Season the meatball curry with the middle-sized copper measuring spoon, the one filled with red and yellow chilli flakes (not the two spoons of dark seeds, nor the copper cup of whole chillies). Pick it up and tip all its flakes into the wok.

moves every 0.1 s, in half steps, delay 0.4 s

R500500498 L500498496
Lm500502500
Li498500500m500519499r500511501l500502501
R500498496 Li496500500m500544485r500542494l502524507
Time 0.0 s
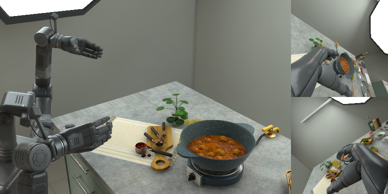C526 R454632473500527596599487503096t515488623i521606624m504606625r487607622l472604602e425694392 L437621607564519425428479433096t515512623i521394624m504394625r487393622l472396602e370683636

Li495500500m502554462r502563467l506554496
Lm502539457r503549448l507560467
Li498500500m502516471l505536455
L500498498l501509466
Lm500501494l500499485
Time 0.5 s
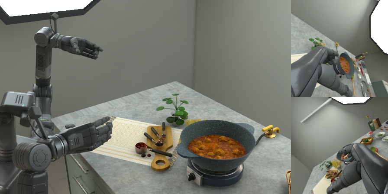C526 R454632473500527596599487503096t515488623i521606624m504606625r487607622l472604602e425694392 L437621607564519425428479433080t515512623i517394624m504441607r488440612l475426609e370683636

Li500501500m500500495r500499495
L504504498502500500500t500494502i500506502l500499498
L510512500504502500500t500489501i500511501
L524530504508504502500t500489501i500515501
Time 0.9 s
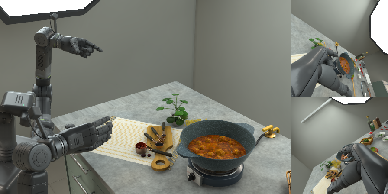C526 R454631473500527596599487503096t515488623i521606624m504606625r487607622l472604602e425694392 L437621607564519425428479433072t515512623i515395624m506457578r490461570l479462562e370683636

L540548509512508504500t500489500i500511500
L554568513516510506500t500489500i500510500
L564580515518512506500t500489500i500511500e570562515
L568586515520512506500t500489500i500511500e544558509
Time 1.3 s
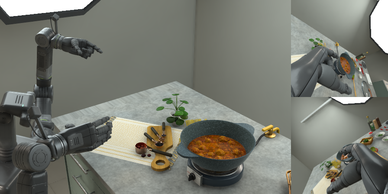C526 R454631473500527596599487503096t515488623i521606624m504606625r487607622l472604602e425694392 L439623608563521425428481434055t515502625i515408626m506457574r490460566l478461560e372685637

L568586513522512506500t500490500i500511500e502548504
L566588513522512506500t500490500i500510500e472532500
L566588515522512506500t500491500i500506500e468526500
L568594517522512506500t500501499i500503499e476518498
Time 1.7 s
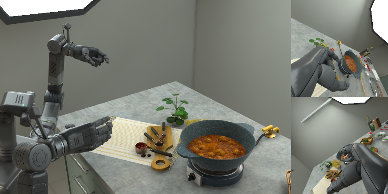C526 R455632473500527596599487503096t515488623i521606624m504606625r487607622l472604602e425694392 L450639611556531423423485438035t515489625i515421626m506457574r490460566l478461560e384696640

L570590517522512506500t501490498i501513497m500500499r500500498l501500498
L570592517520510506500t500498500i500501500m500500501r499500500l501500500
L570586515520510506500t499497501i499498501m500500501r500500501
L568588515520512506500t500495499i500503499m500499500r500499500l500501500
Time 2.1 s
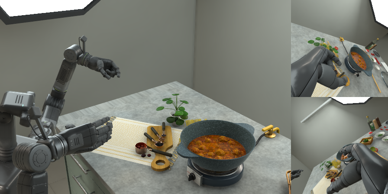C526 R454631472500527596599487503096t515488623i521606624m504606625r487607622l472604602e425694392 L463657615548544424418491443021t515479624i516430625m506457574r490460566l478461560e379701640

L566588515522512506500t500499500i500498500r501500500l500501500
L568590517522512504500r500500501l500500501
L568588515522510504500i499496501m500500501r500500501l500499500
L566588515520510504500
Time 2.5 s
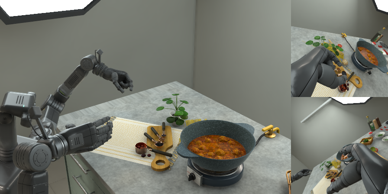C526 R455631473500527596599487503096t515488623i521606624m504606625r487607622l472604602e426694392 L476675618540557428414494449014t515474624i516434625m506457574r490460566l479461560e379702639

L564588513520510506500
L558586513518510504500
L552586511518510504500
L542580509514508504500
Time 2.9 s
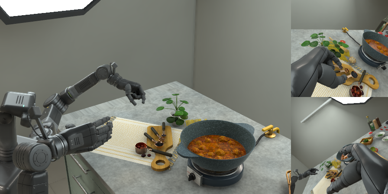C526 R455632473500527596599487503096t515488623i521606624m504606625r487607622l472604602e426694392 L490694622532568434411498455016t515474624i515432625m506456574r490460567l479461559e384701640

L530568506510506502500
L518550504506502500500
L506532502504500500500
L500514498
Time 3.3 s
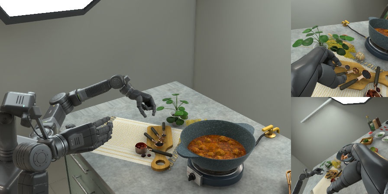C526 R455632473500527596599487503096t515488623i521606624m504606625r487607622l472604602e425694392 L500712625524576440408499462016t515475624i515432625m506456575r490460567l479461559e391700640

hold
hold
hold
hold
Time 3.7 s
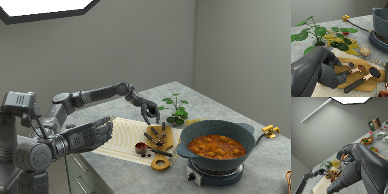C526 R455632473500527596599487503096t515488623i521606624m504606625r487607622l472604602e425694392 L503720626523578442407500463016t515475624i515432625m506456575r490460567l479461559e392700640

hold
L496494498
hold
L498494498
hold
L498496498
hold
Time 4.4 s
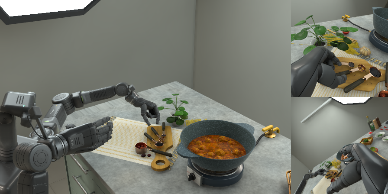C526 R455632473500527596599487503096t515488623i521606624m504606625r487607622l472604602e425694392 L502720626523578442407500463016t515475624i515432625m506456575r490460567l479461559e392700640

L498498498
L500504498
L500508498
L500510498
L500510498
L500510498
L500510498
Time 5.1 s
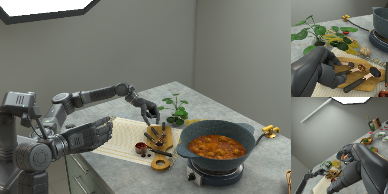C526 R455632473500527596599487503096t515488623i521606624m504606625r487607622l472604602e426694392 L503721626523578442407500463016t515475624i515432625m506456575r490460567l479461559e392700640

L500510498
L500510498
L500508498
L500508498
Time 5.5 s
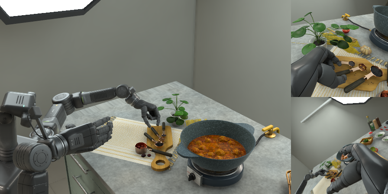C526 R455632473500527596599487503096t515488623i521606624m504606625r487607622l472604602e426694392 L503723626523578442407500463016t515475624i515432625m506456575r490460567l479461559e392700640

L500510498
L498510498
L498510498
L498508498
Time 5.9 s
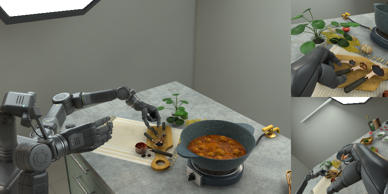C526 R455632473500527596599487503096t515488623i521606624m504606625r487607622l472604602e426694392 L504725626523578442407500463016t515475624i515432625m506456575r490460567l479461559e392700640

L498508498
L498508498
L498508498
L498506498
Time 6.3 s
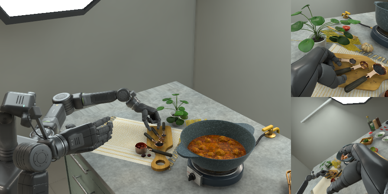C526 R455632473500527596599487503096t515488623i521606624m504606625r487607622l472604602e426694392 L504728626523578442407500463016t515475624i515432625m506456575r490460567l479461559e392700640

L498506498
L498506500
L498504500
hold
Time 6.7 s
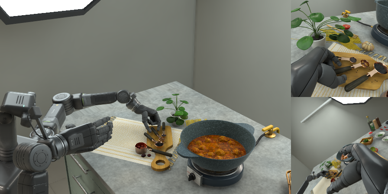C526 R455632473500527596599487503096t515488623i521606624m504606625r487607622l472604602e426694392 L504730626523578442407500463016t515475624i515432625m506456575r490460567l479461559e392700640

L498498498
Lt500497500i500502500
Lt499495500i500505500
Lt499495500i500505500
